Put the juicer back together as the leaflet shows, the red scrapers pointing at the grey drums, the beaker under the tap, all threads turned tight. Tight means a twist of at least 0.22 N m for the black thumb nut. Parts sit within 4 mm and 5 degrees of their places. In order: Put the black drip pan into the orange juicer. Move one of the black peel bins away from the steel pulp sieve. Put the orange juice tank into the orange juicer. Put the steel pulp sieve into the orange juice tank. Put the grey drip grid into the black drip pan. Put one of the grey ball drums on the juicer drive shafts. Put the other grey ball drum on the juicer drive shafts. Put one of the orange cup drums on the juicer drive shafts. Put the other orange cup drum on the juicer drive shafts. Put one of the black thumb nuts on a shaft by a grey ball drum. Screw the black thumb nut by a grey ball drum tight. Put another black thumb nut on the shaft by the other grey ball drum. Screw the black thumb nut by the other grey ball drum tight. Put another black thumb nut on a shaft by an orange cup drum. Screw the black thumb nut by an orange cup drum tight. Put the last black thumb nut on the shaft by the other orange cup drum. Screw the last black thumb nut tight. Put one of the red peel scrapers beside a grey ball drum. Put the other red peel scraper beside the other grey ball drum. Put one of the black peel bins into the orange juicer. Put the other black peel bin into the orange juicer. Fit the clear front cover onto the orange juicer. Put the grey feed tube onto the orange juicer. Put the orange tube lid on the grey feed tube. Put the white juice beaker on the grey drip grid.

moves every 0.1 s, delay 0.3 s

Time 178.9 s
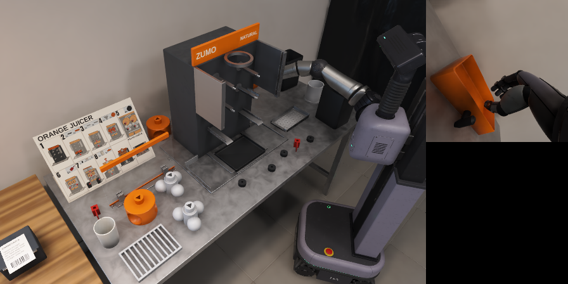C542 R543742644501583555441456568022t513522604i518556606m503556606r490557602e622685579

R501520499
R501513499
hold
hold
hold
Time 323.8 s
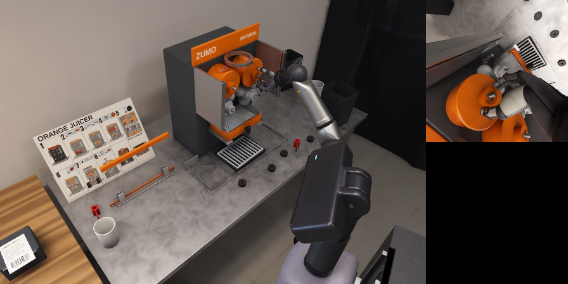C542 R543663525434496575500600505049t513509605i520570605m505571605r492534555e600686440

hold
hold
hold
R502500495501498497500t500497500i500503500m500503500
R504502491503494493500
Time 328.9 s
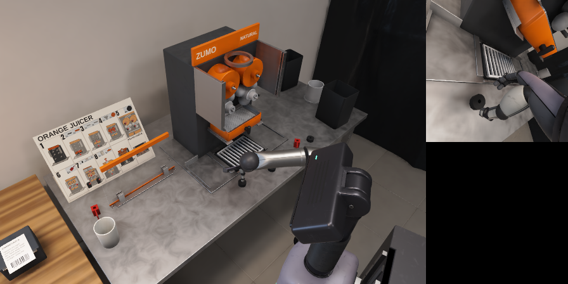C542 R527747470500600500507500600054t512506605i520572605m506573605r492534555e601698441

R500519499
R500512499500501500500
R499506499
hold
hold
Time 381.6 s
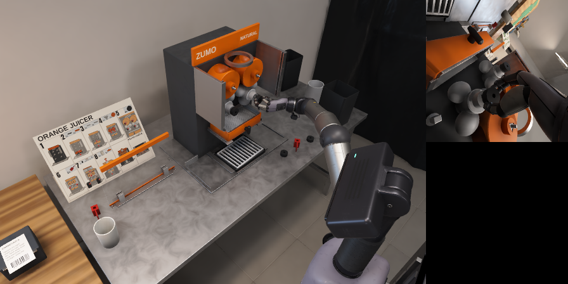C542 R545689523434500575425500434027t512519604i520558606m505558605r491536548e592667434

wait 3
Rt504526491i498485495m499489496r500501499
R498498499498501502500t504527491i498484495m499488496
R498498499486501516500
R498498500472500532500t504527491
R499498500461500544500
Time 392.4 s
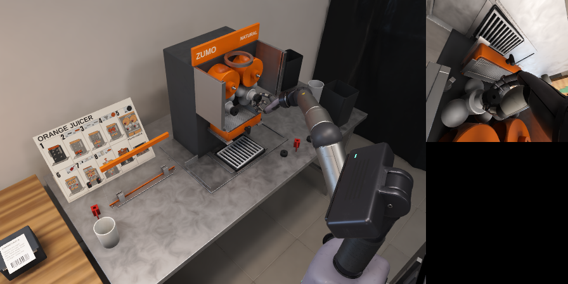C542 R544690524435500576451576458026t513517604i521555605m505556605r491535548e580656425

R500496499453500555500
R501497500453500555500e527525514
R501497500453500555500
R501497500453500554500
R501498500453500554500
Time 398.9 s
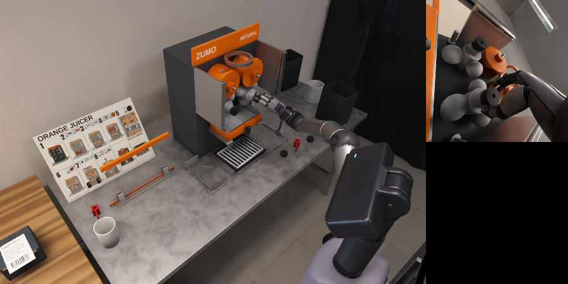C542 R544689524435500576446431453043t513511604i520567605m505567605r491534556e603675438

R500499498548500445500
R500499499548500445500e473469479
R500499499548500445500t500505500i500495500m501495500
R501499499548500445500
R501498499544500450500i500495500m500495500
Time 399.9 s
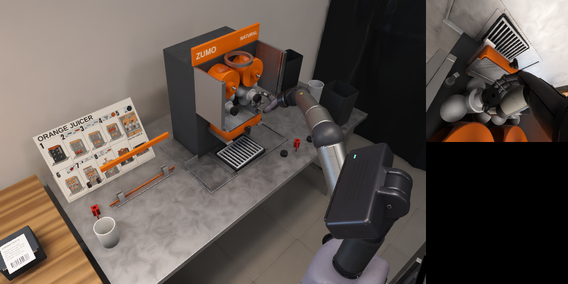C542 R544689524434500575469591473033t513514604i520561605m505560605r491534556e580654423

Rt501520496i499492497m500492496r500500497
Rt502527492i498486496m499487495
R500499498490500512500m499487495
R500499498475500528500t502526492i498486497m499485495r500500498
R499498498462500543500r500500498
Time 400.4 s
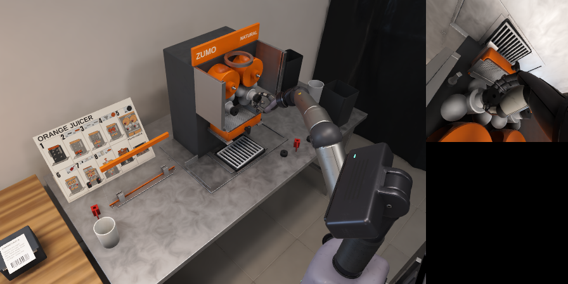C542 R544689524434500575472593475028t513518604i520559605m505558605r491534554e579654422

R500498498456500550500t502527491i498486496m500486495r500500498
R500497498454500553500r500500498
R500497498454500554500
R500497499453500554500i498487496r500501498e531531520
R501497499453499554500
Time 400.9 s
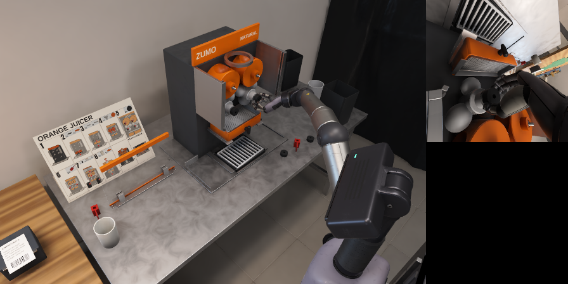C542 R544689524435500576436554445027t512518604i520557605m505557605r491534551e587660429

R501497499454499554500
R501497499454500554500r500501498
R501497499453500554500
R501498499453500554500
R501498500453500554500
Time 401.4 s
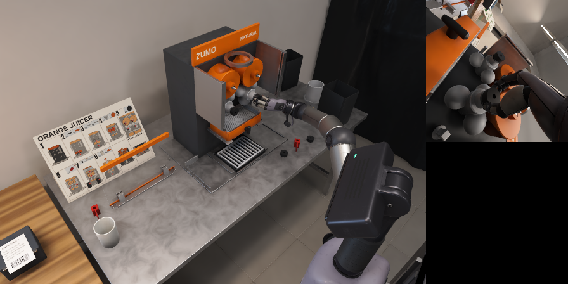C542 R544689524435500576431458441027t512518604i520557605m505557605r491535548e599671436

R501498500454500553500e521512501
R501499500454500553500
R501499499453500553500
R501500499453500554500
R501500499453500554500
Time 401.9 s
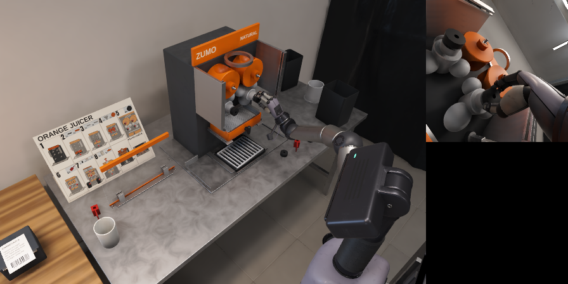C542 R544689524435500576491401492027t513517604i520557605m505557605r491536547e607676438

R501500499453500554500
R501500499453500553500
R500501499453500553500
R500501498453500553500
R500501498453500554500
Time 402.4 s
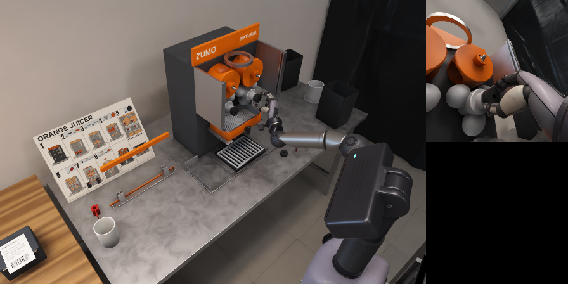C542 R544689525435500576559437551027t512517604i520557605m505557605r491536547e613679438

R500501498453500554500
R499501498453500554500
R499500497452500554500
R499500497452500553500
R499500497452499553500
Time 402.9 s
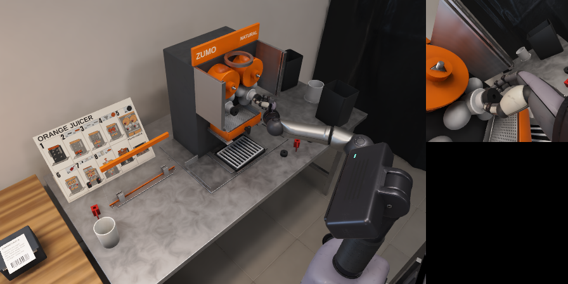C542 R544689525435499576572531562027t512517604i520557605m505557605r491536547e617679436

R499499497453499554500
R499499497453500554500
R499498497463500542500
R499498497478500526500t507528490i498488496r500501500
hold
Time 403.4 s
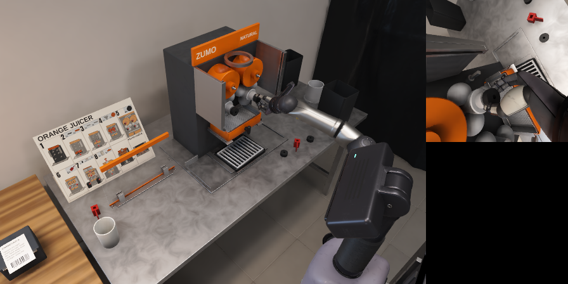C542 R544690525435500576518597516027t510517604i520557605m505557605r491536547e619679436

Rt512527491
hold
R500499497500499500500
Rt512526492i498487496m499485494
hold
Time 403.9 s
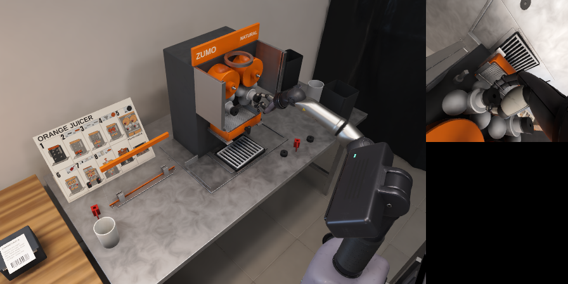C542 R544689524435500576488599490025t507519604i521557605m505558606r491537547e619682436

hold
R500499498495500505500t512526491i497486496m500487494
R501499498491500511500
R501499498487500515500
R501499498486500516500
R501499498489500512500t513527491m500488495
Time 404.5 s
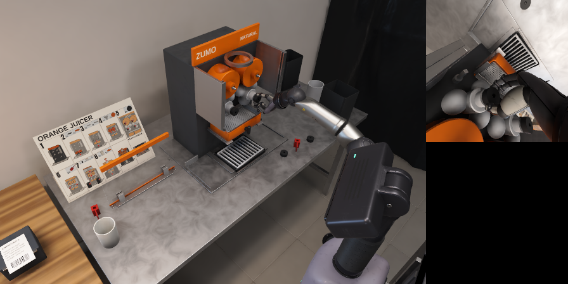C542 R544689524434500575487599489025t509519604i522557605m504556605r491537547e619682436

hold
hold
Rt515527490i496486495
hold
hold
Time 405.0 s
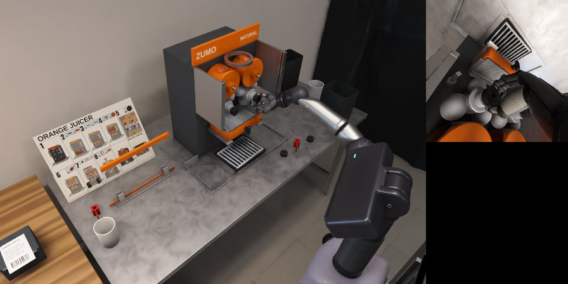C542 R543689524434500575471592475024t508519604i522557605m505556605r491537547e619683437

Rt509514497i498493498m499494498
Rt499500500i501500500m500499500
Rt500499500i501501500m500501500
Rt501497500i500502500m500503500
R501499499t502497500i500504500m500504500
Rt502493500i499508500m500508500r500499502
Rt503494500m500508500r500499504
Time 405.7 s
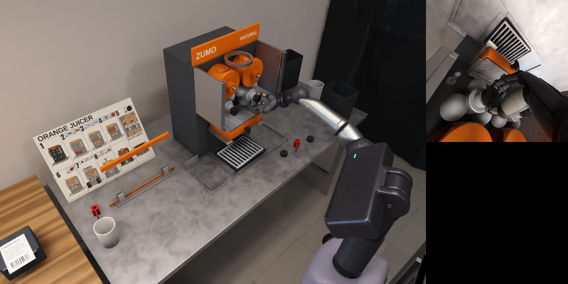C542 R544689524434500575470592474027t507518604i522558605m505557605r491537547e619683437

Rt503496500i499504500r500499504
Rt503499500r500499505
Ri499501500r500499504
Rr500499504
hold
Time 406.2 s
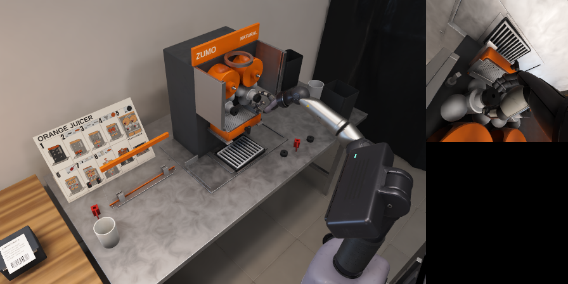C542 R544689524434500575470592474043t511511604i521566605m505567605r491535550e619683437

Rt500501500
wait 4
R502499496
R505499492
R512499485
R518499479
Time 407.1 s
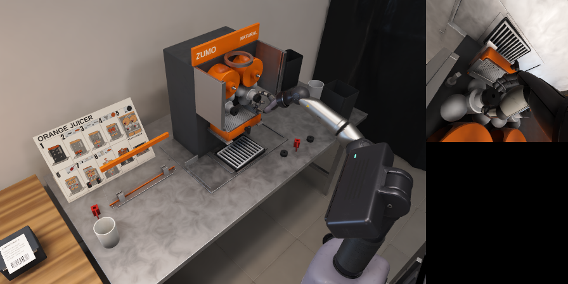C542 R544689524434500575470592474043t512511604i520567605m505567605r491534555e619683437

R519499478
R516499480
R509499487
R504499493
hold
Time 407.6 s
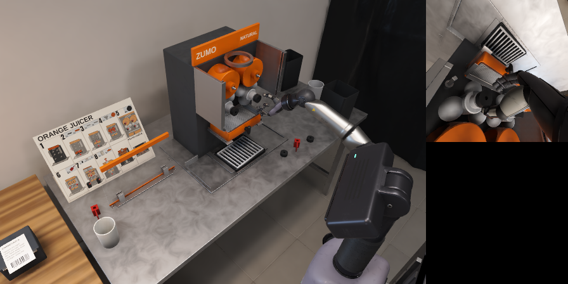C542 R549689518434500576470592474043t512511604i520567605m505567605r491534555e627687435

hold
hold
R503500496501497497500t500495500i500505500m500505500
R506502493502494492500
R512506490504489485500i500504500
R516511488506485479500
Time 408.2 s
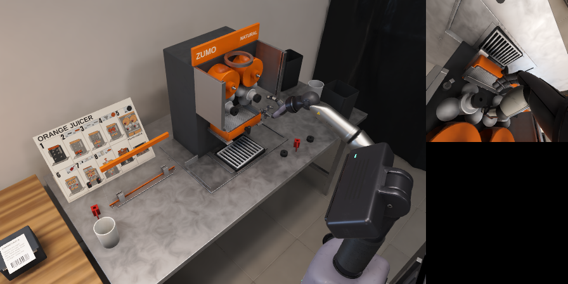C542 R551689515434500575470592474043t512511604i520567605m505567605r491534555e630689433

R518516489507481475500m500501500
R519519490507480473500
R518523493506479472500
R517525495506479471500
R516528497505479471500
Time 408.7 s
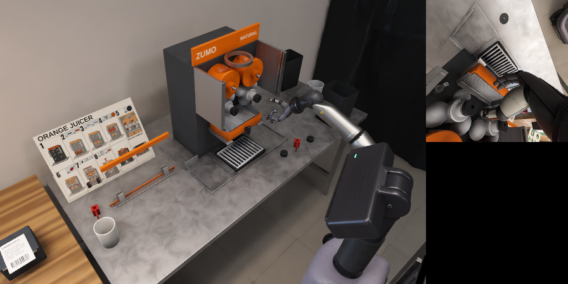C542 R556693512425511565494597477053t512507604i520572605m505572605r491534555e631690433

R515529498505479471500
R515529500505479471500
R514529501505479472500
R514530502504479472500
R513530502504479471500
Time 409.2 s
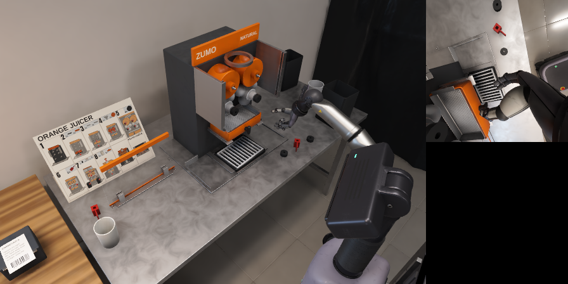C542 R563704509418538543537592489053t512507604i520572605m505573605r491534555e629688434

R513530503503479471500
R512529504503479471500
R512528504503479471500
R512528504503479471500
R511528505502479472500
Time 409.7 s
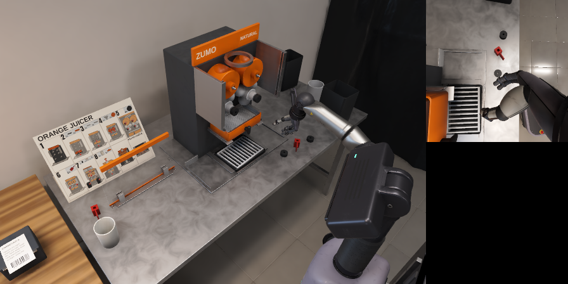C542 R569718510430567523571570511053t512507604i520572605m505573605r491534555e625686435

R510528505502479472500
R510528506501479472500
R510527506501478472500
R509527507500478472500
R508526507500480474500
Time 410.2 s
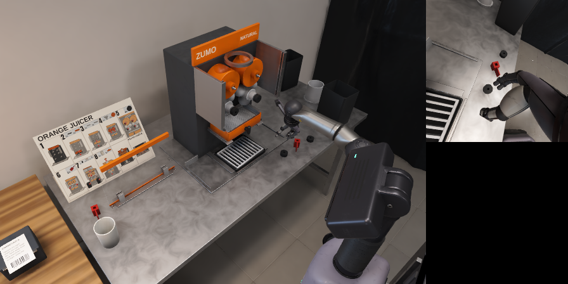C542 R574731511457590508585537536053t512507604i520572605m505573605r491534555e618684437

R507522506500484479500
R505516504500488485500
R503508502500493491500
hold
R500500500
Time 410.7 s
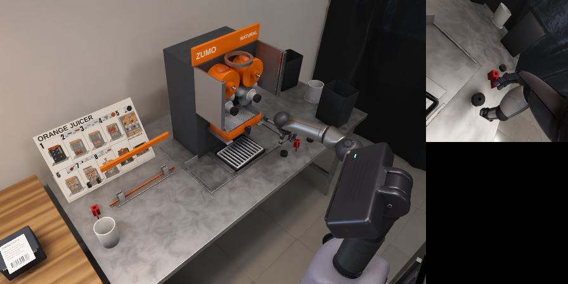C542 R579742514492600501579506561053t512507604i520572605m505573605r491534555e610684440

hold
hold
R499505499
R500513498
R500525498
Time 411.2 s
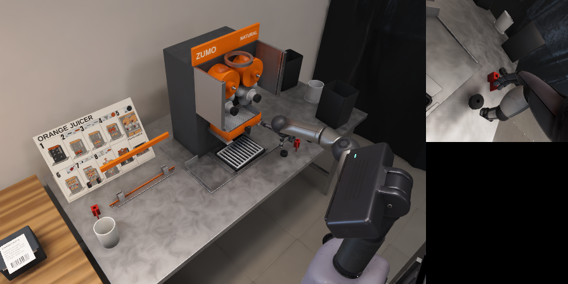C542 R580745515500600500576500565053t512507604i520572605m505573605r491534555e608685440

R500533498500500501500
R500532498
R500527499
R500518499
R500512499
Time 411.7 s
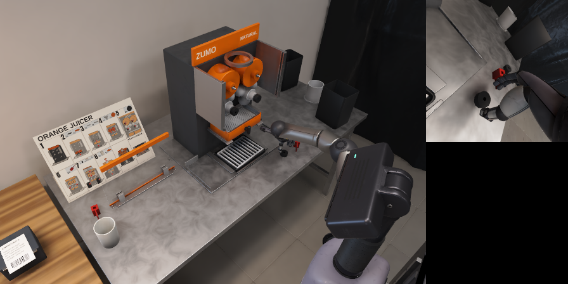C542 R580753515500600500576500565053t512507604i520572605m505573605r491534555e607687441

R500506499500500500500
hold
hold
Rt500506500i500495500m500496500
Rm500495500
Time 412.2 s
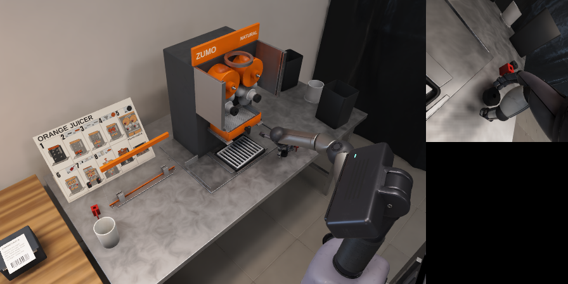C542 R580760515500600500576500566053t512507604i520572605m505573605r491534555e606690441

Rt500506500i500495500m500495500
Rt500505500i500495500m500495500
Rt500504500i500495500m500495500
Rt500503500i500495500m500495500
Rt500504500i500495500m500495500
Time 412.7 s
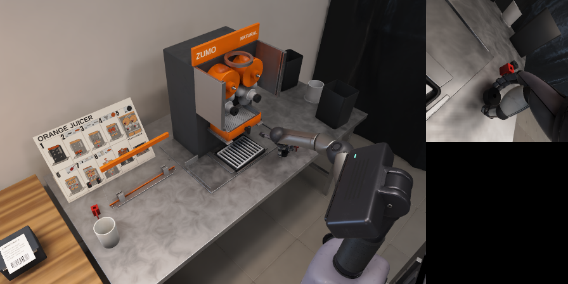C542 R580760515499600500576500566042t513512604i520567605m505568605r491534555e606690441

Ri500495500m500495500
Rt500503500i500495500m500495500
Rt500499500i500501500m500495500
Rt500504499i500498499m500498499
Rt501513498i499494499m500495498r500500498
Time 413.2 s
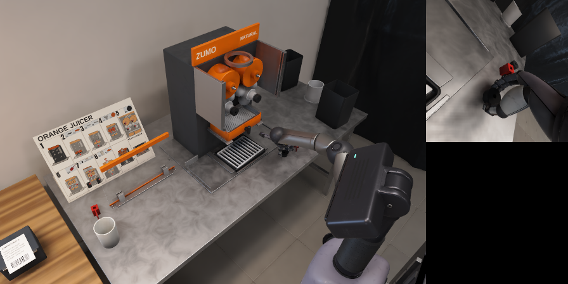C542 R580760515499600500576500566031t513517604i520560605m505560606r491534555e606690441

Rt502520496i499491498m500493497
Rt501515497i499494499m500494498r500500498
R500498499t501515496i499492498m500492497r500500498
R500494499r500500498
R500488499t501515496r500500498e505499499
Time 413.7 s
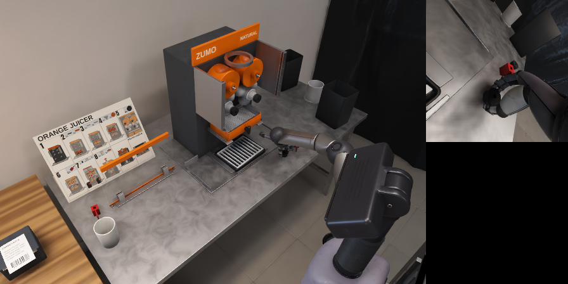C542 R580760515499600500576500566027t513519604i520558605m505559605r491534554e606690441

R500480499t501516496r500500498e507498499
R500474499r500500498e507496499
R499475499t501517496i499491498m499491497r500501498e505493498
R500480499r500501498
R500487499t501518496r500501498
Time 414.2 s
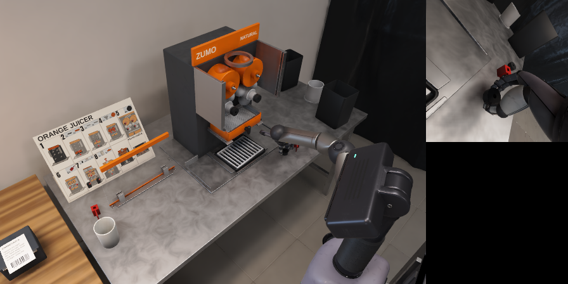C542 R580756515499600500576500565027t513518604i520558605m505559605r491534551e607689441

R500493499m500491497r500501498
Rt501519495
Ri498491498m500490497
hold
Rt501520495i499490498
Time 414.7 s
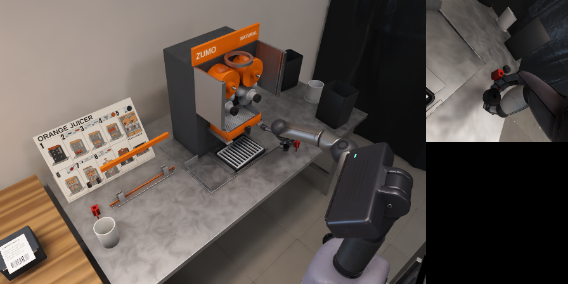C542 R580750515499600500576500566027t513519604i520558605m505559605r491536547e608687441

R497496499501498500500t501520494i499490497
R493491500504495501500t501521494
R486481501509489502500m500489496
R477469501514482504500
R470460500519478504500
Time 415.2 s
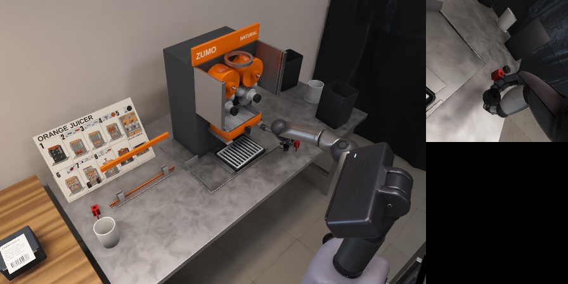C542 R580749515499600501575500566027t513519604i520558605m505559605r491536547e608687440

R465454499522475505500
R464452497525475504500
R463451495526476504500
R463451493527477504500
R463451491528478503500
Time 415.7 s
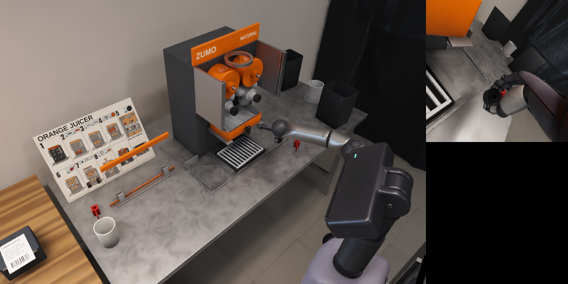C542 R569736516492597522555486582027t513519604i520558605m505559605r491536547e616684438

R464452489529479503500
R465452488529479502500
R465451486530480502500
R466451485530480502500
R467451484531481501500
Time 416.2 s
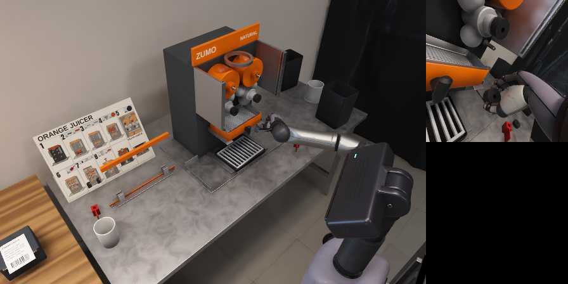C542 R554716515477582552529455584027t513519604i520558605m505559605r491536547e624685436

R469451483531482501500
R470451481531482501500
R471452480531483501500
R472452479532483501500
R473452478533484501500e496501502
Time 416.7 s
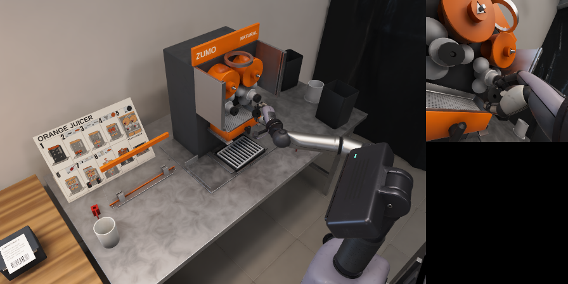C542 R540695510459555573510423563027t513519604i520558605m505559605r491536547e626686435

R474452477533485501500
R476452476532486502500
R479457478528488502500
R484467482522491501500
R490478488514494501500
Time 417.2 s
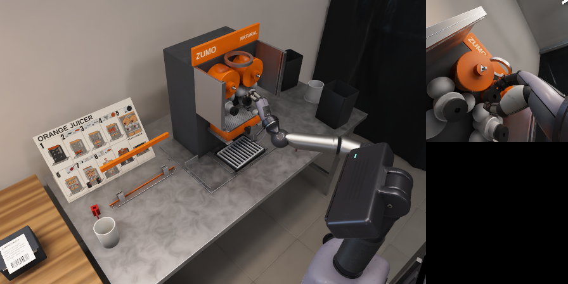C542 R529675502441520579500403525027t513519604i520558605m505559605r491536547e625686435

R495488493508497500500
hold
hold
hold
hold
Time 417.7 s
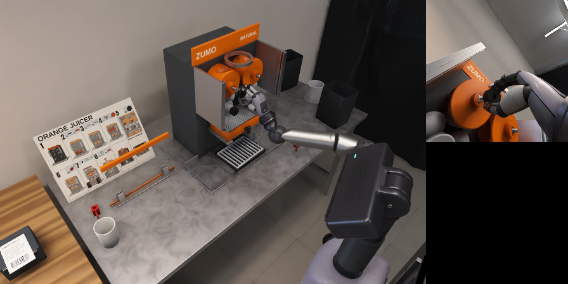C542 R523664496433500574500400500027t513519604i520558605m505559605r491536547e622684436

R496498502500501500500
R493497505
R493497504
R495498502500501500500
hold
hold
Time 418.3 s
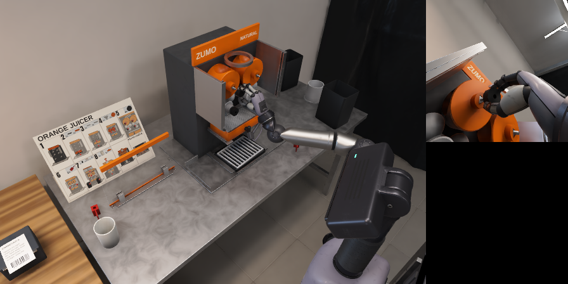C542 R522663497434500575500400499027t513519604i520558605m505559605r491536547e621683436

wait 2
R498499501
R497499502
R496499504
R495499504
R495499505
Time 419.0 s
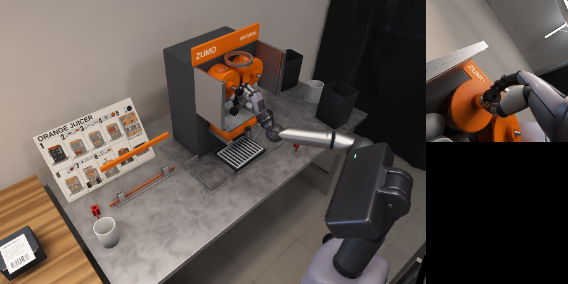C542 R521663498434500575500400500027t513519604i520558605m505559605r491536547e619682437

R494499504
R495499504
R496499503
hold
hold
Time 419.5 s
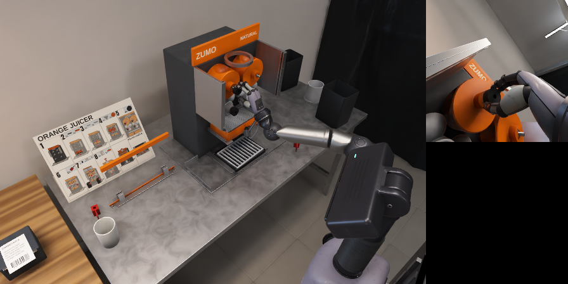C542 R519663500434500575500400500027t513519604i520558605m505559605r491536547e617681437

hold
R500499500
R501499501497500503500t501526491i498488496m500487495
R501498501485500517500t501527491i498487496
R501498501470500534500
R501499501459501547500t502527490
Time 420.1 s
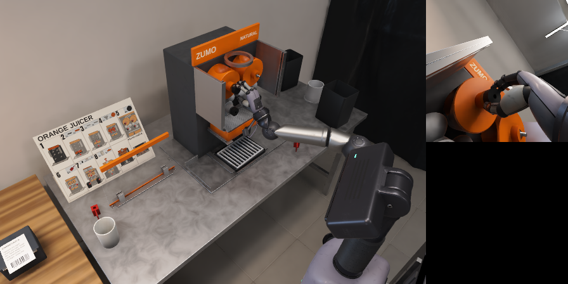C542 R519663501434500575500400500027t512519604i520557605m505559605r491536547e615680437

R501500501454501552500
R501501501452501554500
R501501501451501555500e475496502
R501502501451501555500
R500502500451501554500
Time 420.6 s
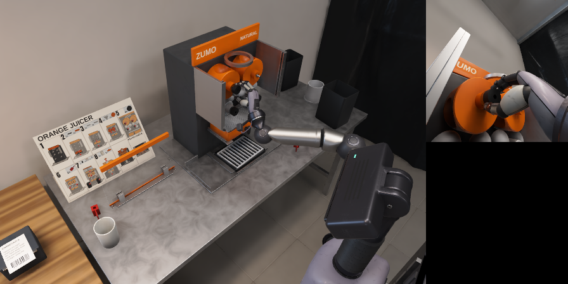C542 R519662501434500575541416536026t511518604i520557605m505558605r491536547e609679438

R500502500451500554500
R499503499451500554500
R499503499451500554500
R498502499452500554500
R498502498452500554500
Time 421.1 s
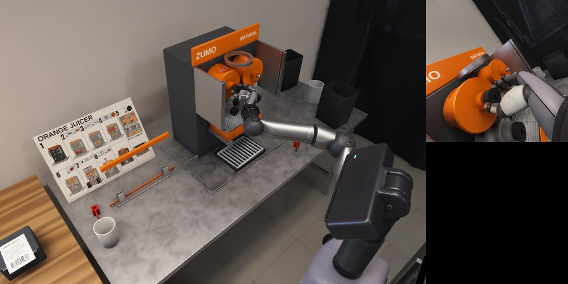C542 R519663502434499575575503566026t511518604i520557605m505558605r491536547e601677439

R498501498452500554500e502507502
R497501498451500554500
R497500497451500554500
R497500497452499555500
R497499497452499555500
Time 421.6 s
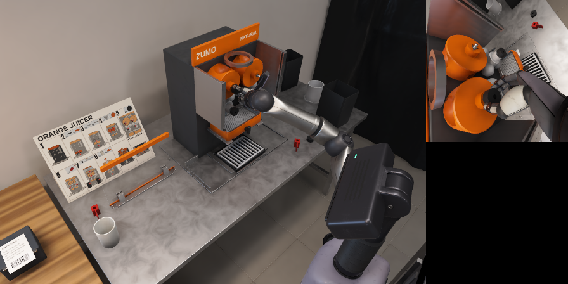C542 R519663502435499576537587533026t512518604i520557605m505558605r491536547e599677439

R497499497452499555500
R497498498452500554500
R497497498453500554500
R498497498453500555500t503528490
R498496498453500555500
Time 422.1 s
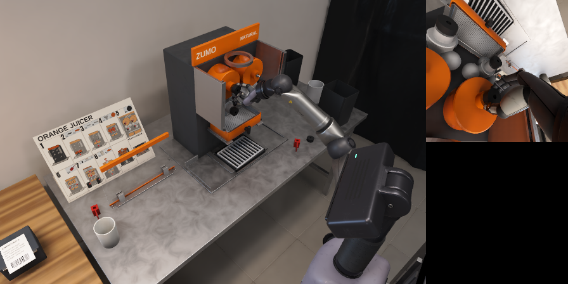C542 R519663502435500576463587468026t512518604i520557605m505558605r491536547e604683440

R498496498452499555500t502522494i499491498m500491497e519534500
R498496498452499555500t500508499i499497499m500497499
R499496498455500552500t499499500i500501500m500501500
R500497499467501538500t499499500i500502500m500502500
Rt499499499i500504500m500504500
